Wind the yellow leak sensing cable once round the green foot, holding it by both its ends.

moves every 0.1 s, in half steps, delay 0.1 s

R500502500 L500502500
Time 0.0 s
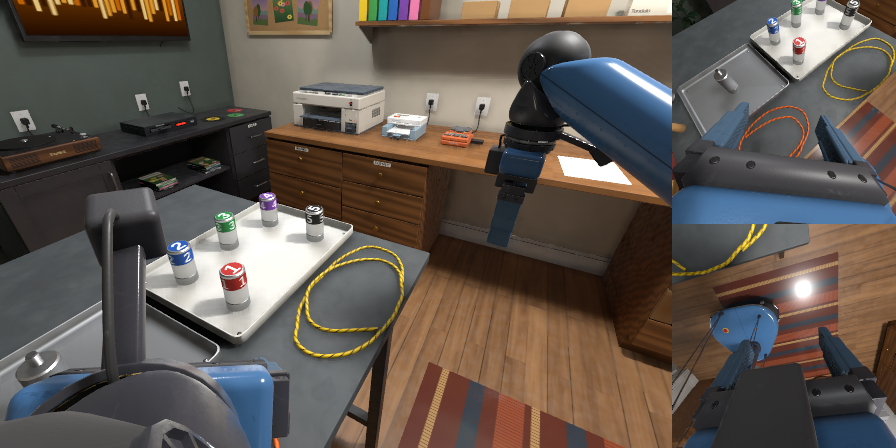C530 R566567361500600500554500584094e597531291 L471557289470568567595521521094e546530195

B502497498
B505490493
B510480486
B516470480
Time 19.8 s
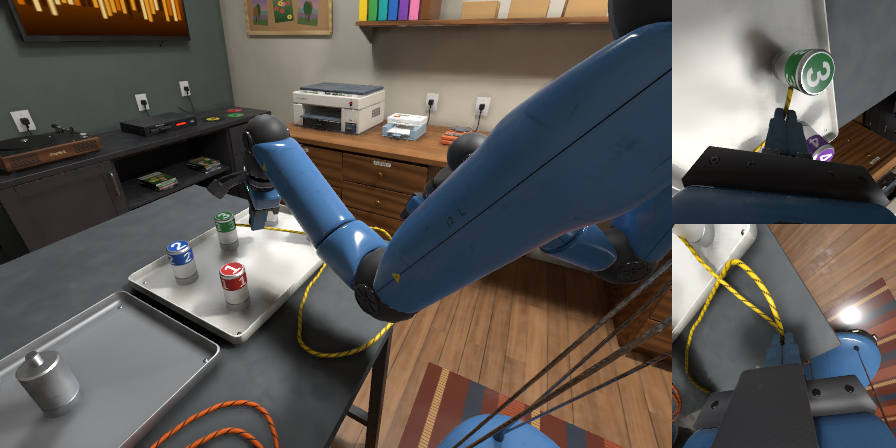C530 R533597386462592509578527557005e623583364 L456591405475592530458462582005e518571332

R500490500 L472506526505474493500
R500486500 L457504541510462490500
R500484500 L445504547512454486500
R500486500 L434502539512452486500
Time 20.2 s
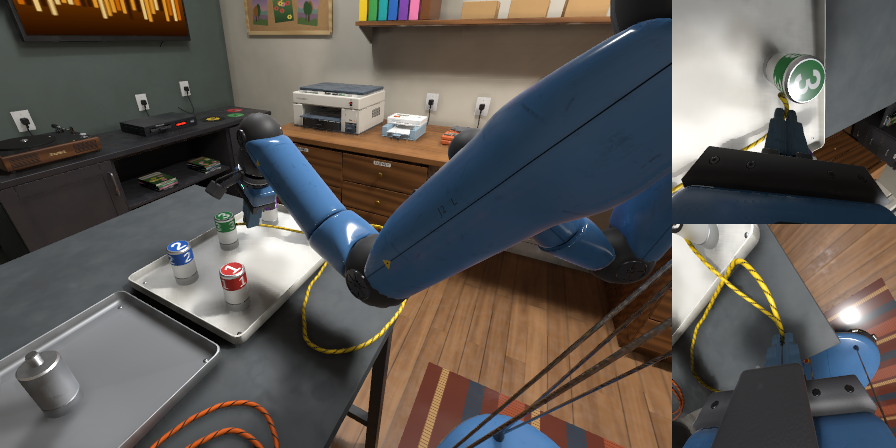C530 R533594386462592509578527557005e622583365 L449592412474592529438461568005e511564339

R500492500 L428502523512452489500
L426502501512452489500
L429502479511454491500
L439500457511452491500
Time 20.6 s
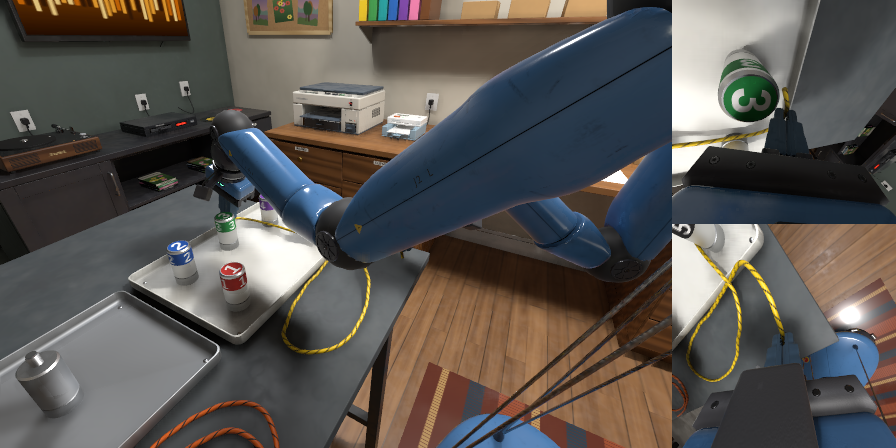C530 R533592386462592509578527557005e621583365 L432592415473592527414464537005e502556343

L453500442512450489500
L471498433514448488500
L493500427514446488500
L516498428516442487500
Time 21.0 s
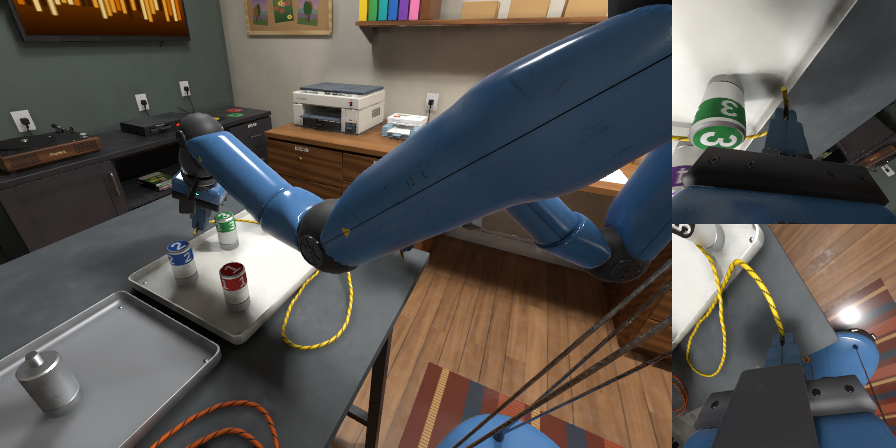C530 R533593386462592509578527557005e621583365 L424591402471592525405470497005e501560336

L533498435518438485500
L546498449520436482500
L551498462521432481500
L551498477521432481500
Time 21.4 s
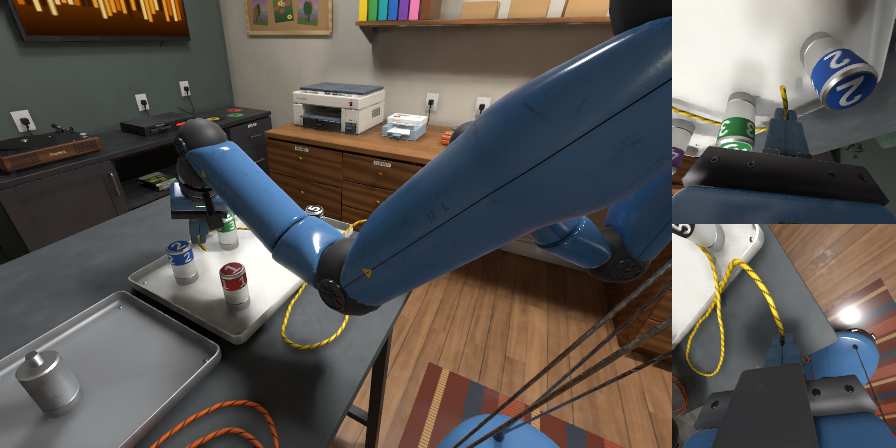C530 R533592386462592509578527557005e621583365 L431590388469592525415485449005e508568328

L549496486524432480500
L551494494524432480500
L553494505524434480500
L550496516523434477500
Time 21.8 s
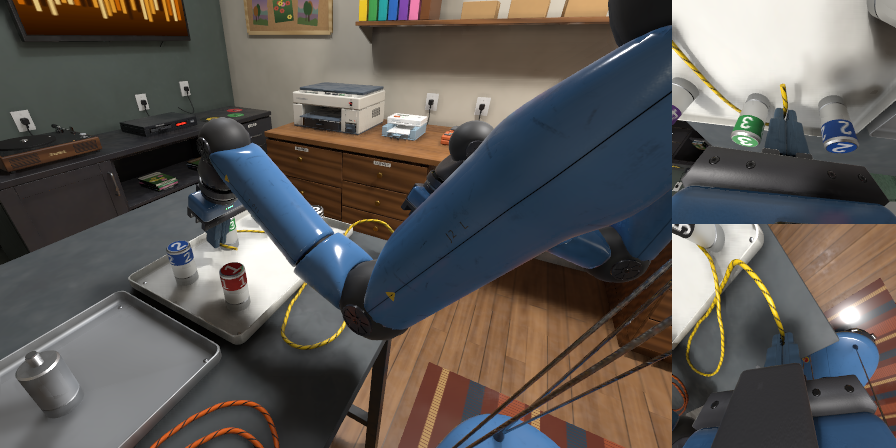C530 R533593386462592509578527557005e621583365 L443589386470592525452508413005e515572325

L548500526523434477500
L539502535523434477500
L532502542523432477500
L521502547524432476500
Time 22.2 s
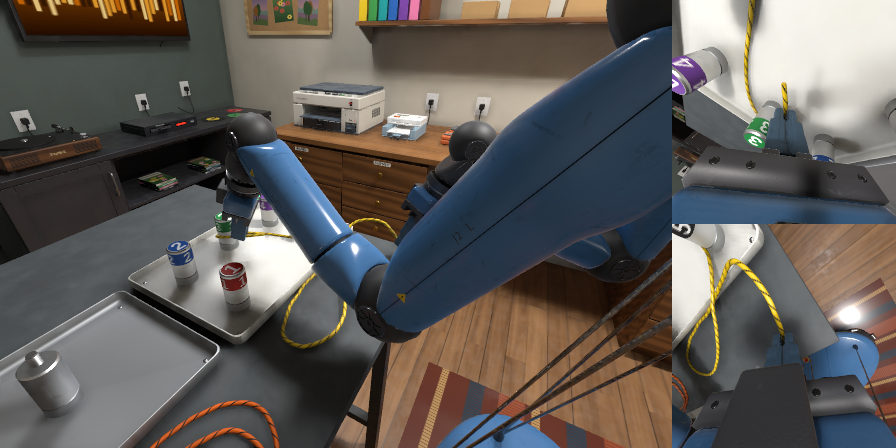C530 R533593386462592509578527557005e621583365 L452588392472592527504529404005e518573327

L512502550524434476500
L502502553522434476500
L493502551521432478500
L484500550522432479500
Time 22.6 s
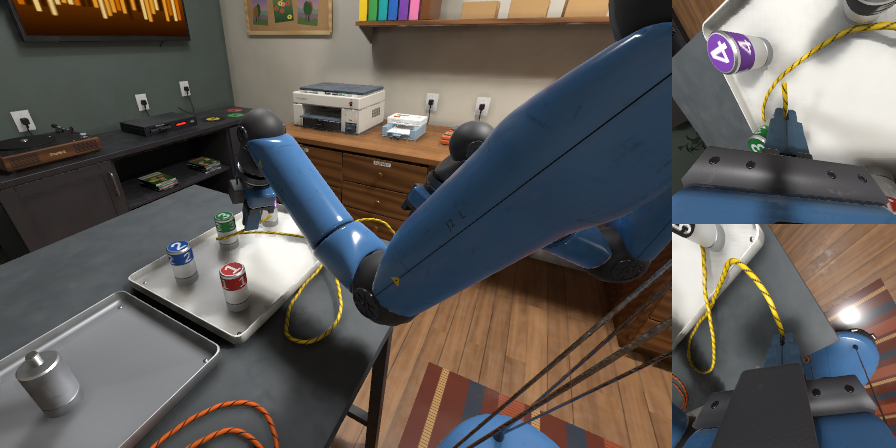C530 R533592385462592509578527557005e621583365 L453589403474592528556538426005e516569334

L477500547522434479500
L467502543522432479500
L461500538522432479500
L454500527521432481500
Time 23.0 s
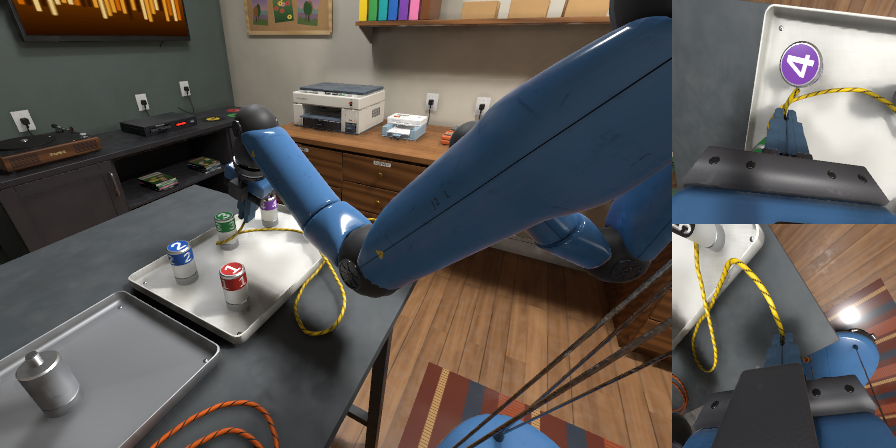C530 R533592385462592509578527557005e621583365 L447589412474593528590534471005e510563340

L449502518520432482500
L439502513520434482500
L431500515520442485500
R500506500 L427500524519454491500
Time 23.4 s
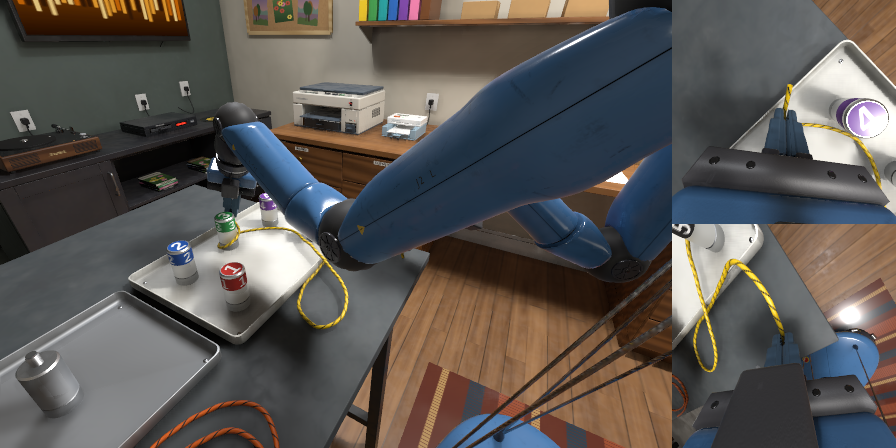C530 R533592386462592509578527557005e621583365 L435589416474592528595520524005e502555344

R500512500 L427502534516464499500
R499514502 L427504537515476503500
R500514500 L429508535513484506500
R500514500 L425510533515490513500
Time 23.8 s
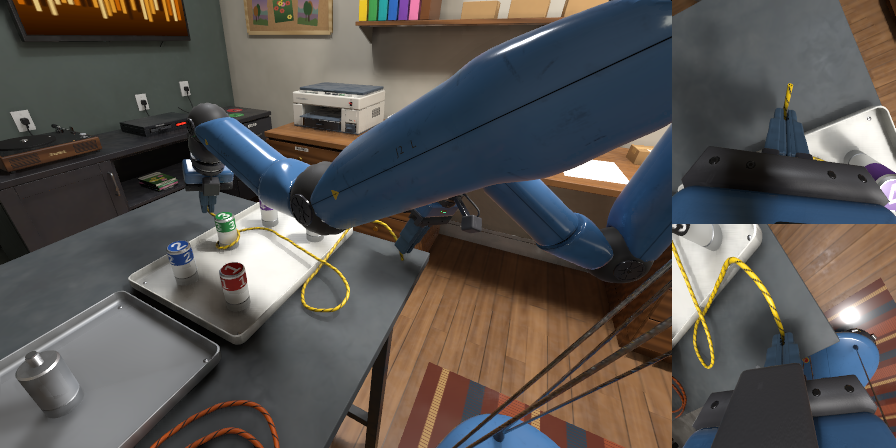C530 R533594386462592509578527557005e622583365 L419589423469590531587514548005e493542350

R500514500 L425510530519494518500
R500512500 L439510523519496521500
R500512500 L456506518518498520500
L476504510512500514500
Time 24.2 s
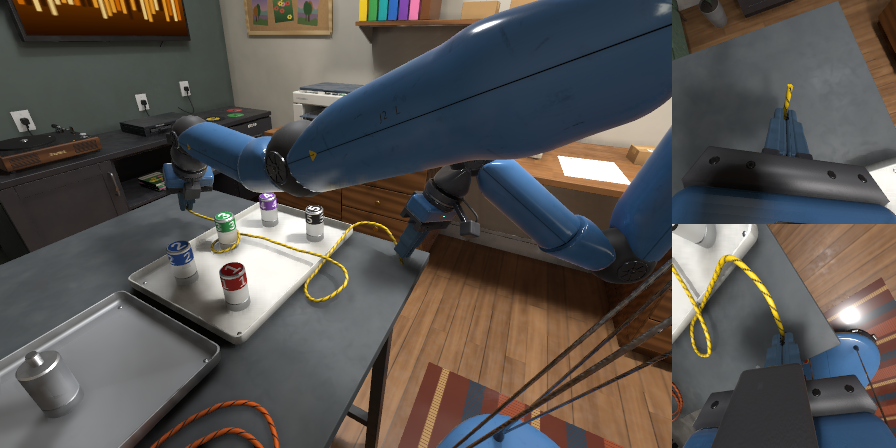C530 R533597386462592509578527557005e623583364 L405591429456580540582518554005e489535351

hold
hold
L510508492495500497500
L524516483490500490500
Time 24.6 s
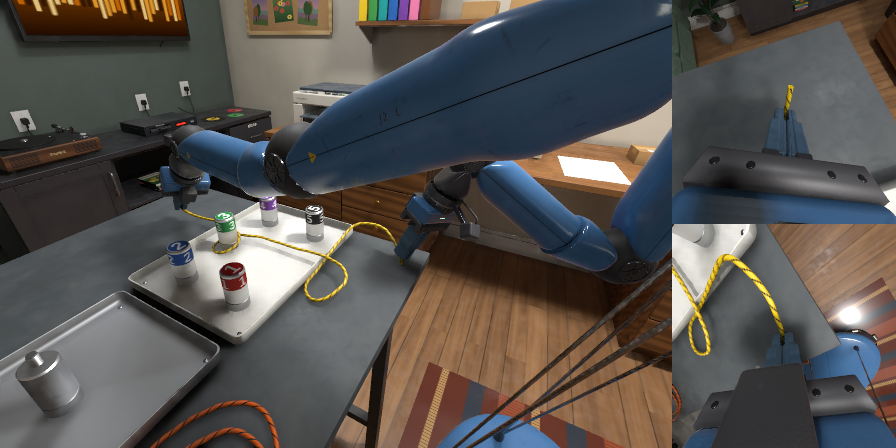C530 R533597386462592509578527557005e623583364 L403591429453577543581519555005e489536350

L537520472486500485500
L543520467484500481500
L538520470487500484500
R500502500501500498513 L527516480489500488513
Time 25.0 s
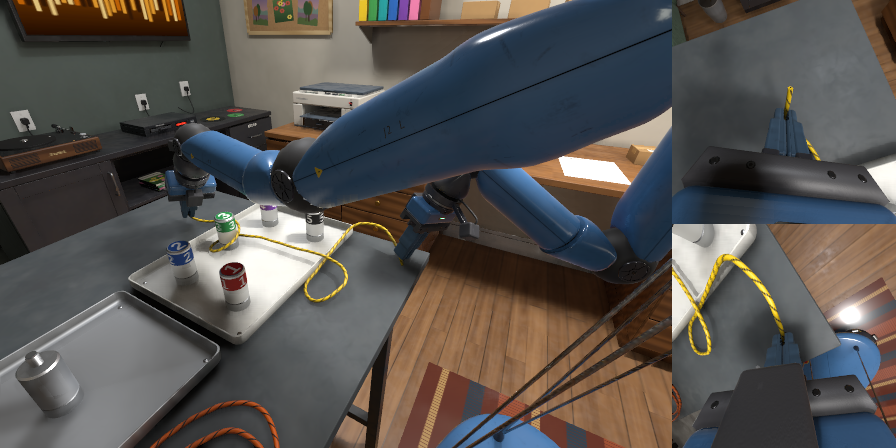C530 R533597386462592509578527557005e623583364 L411595423463586534583515553005e492542349

L515510489493500493500
R500504500500500500500
hold
hold
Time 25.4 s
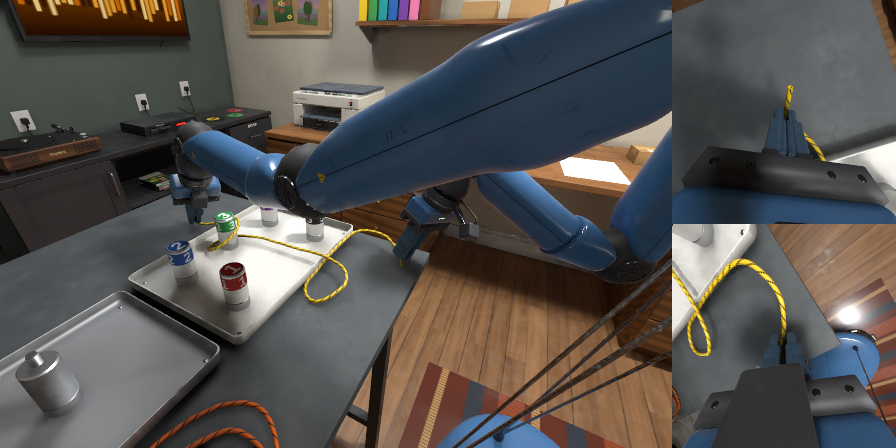C530 R533598386462592509578527557018e623583364 L414596421467589531584513553012e492542349

hold
R500498500 L500498500
R501490498500500503500 L506484495
R503480500501500506500 L515468486
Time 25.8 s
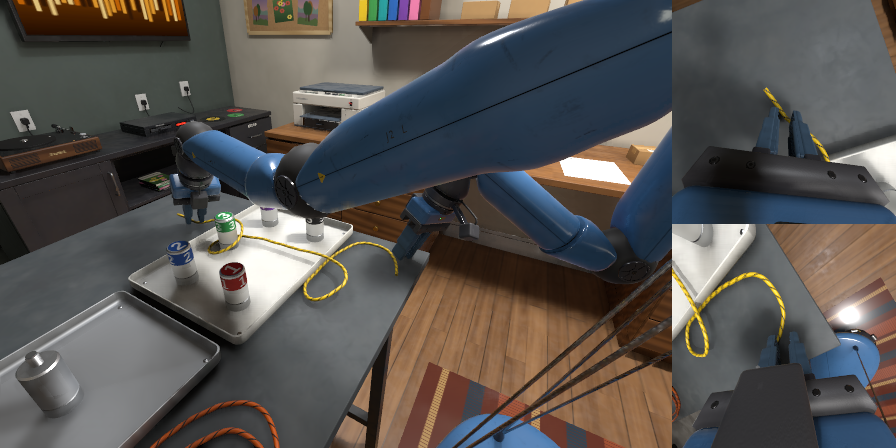C530 R533597386462592509578527557018e623583364 L414596421467589531584513553018e492543348

R504468498503500507500 L522452479498500499500
R507460497501500508540 L527438475497500498540
R507456497503500510540 L527432475498500496540
R508456499503500510540 L524432476498500496540
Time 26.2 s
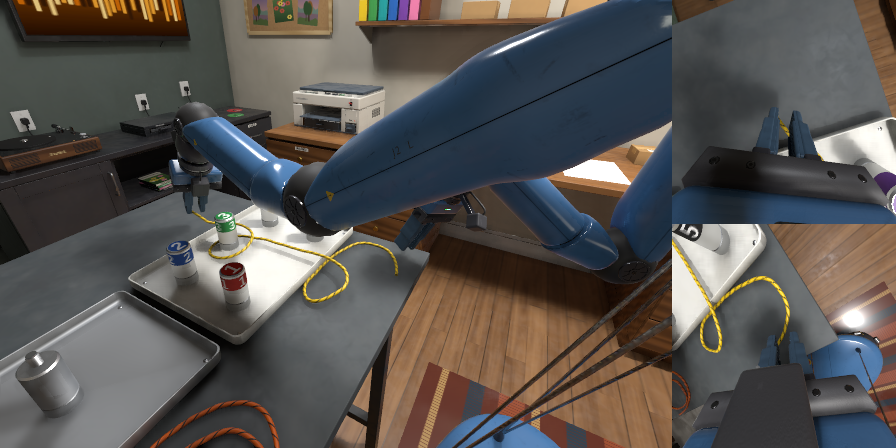C530 R534589385456589510576531557018e623583364 L419583416467590530584513552018e495548345

R510456497501500508538 L522430479496500495540
R510460497501500508500 L520430482495500494531
R508468499501500508500 L515442486
R508478499501500506500 L510460490497500498500
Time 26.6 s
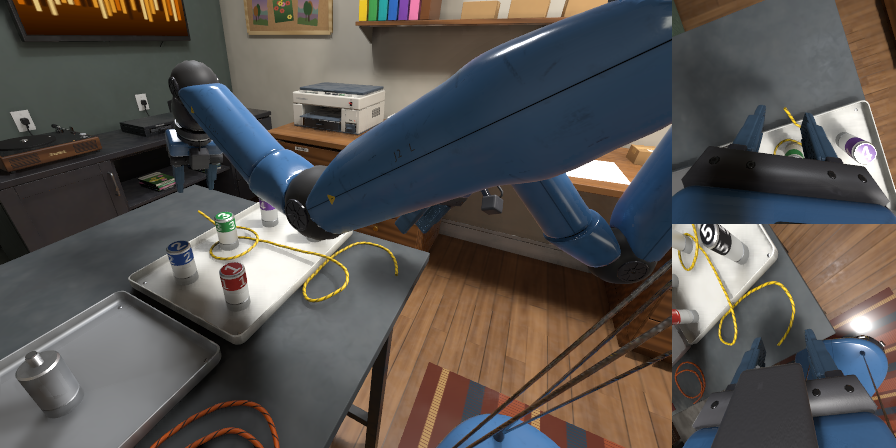C530 R536579385450586512574535557059e623583364 L424568412470591528584512552060e495547346

R506490499 L506480495497500498500
hold
L500502500
hold
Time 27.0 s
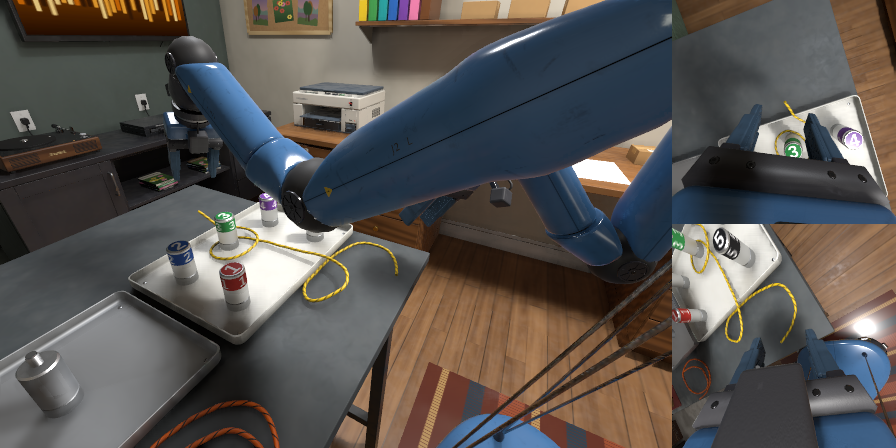C530 R537577385449585512573536558059e623583365 L425564411471592526585512552060e494546347

hold
hold
hold
hold
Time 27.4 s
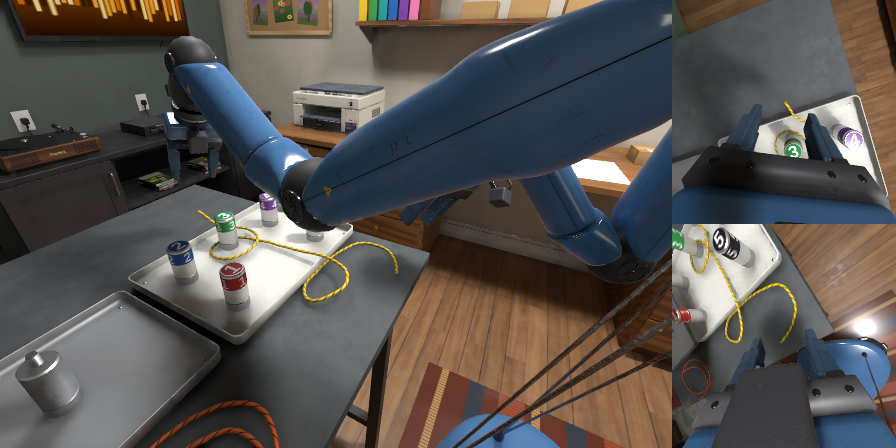C530 R537577385449585512574536558059e623583365 L425564411471592526585511552060e494546347

hold
hold
L500502500
hold
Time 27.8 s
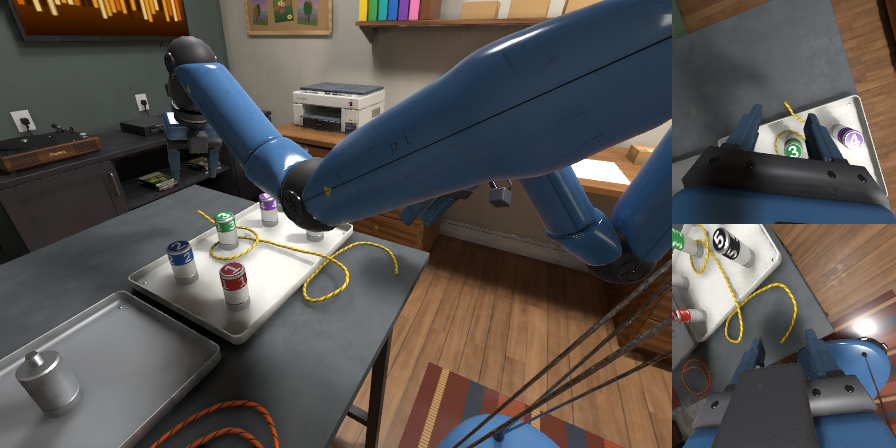C530 R537577385449585512574536558059e623583365 L425564411471592526585511552060e494546347

done
